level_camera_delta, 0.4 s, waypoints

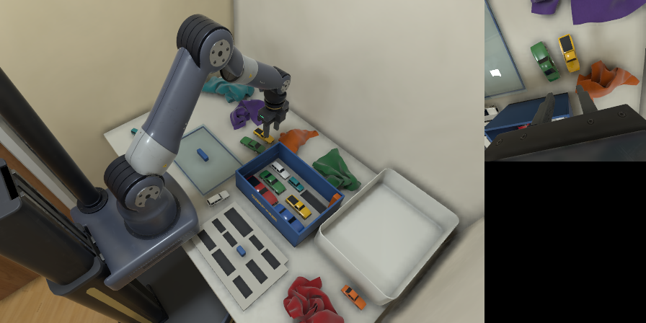R 104 777 735, 0 100 -1, 73 0 69, 44. Base. Camera 1690, 0 80 60, 100 1 0

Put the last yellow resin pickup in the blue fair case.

R480558566501495499501 B500500500
